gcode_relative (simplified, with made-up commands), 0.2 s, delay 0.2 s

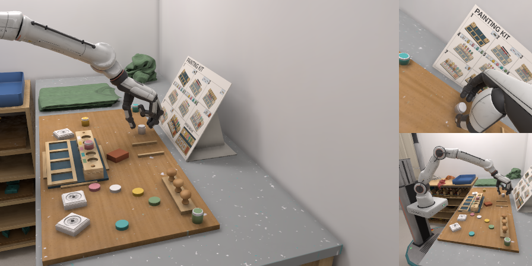R 726 350 857, 0 0 -100, 98 22 0, 44, tips 21 34 177, 34 99 178, 9 99 178, -14 57 94, -30 55 84. Base. Camera 733 -1030 1416, 14 91 -40, 99 -14 4

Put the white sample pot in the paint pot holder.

G91 G1 X0.2 Y0.3 Z-3.4 A0.0 B0.0 C0.0 S44.4
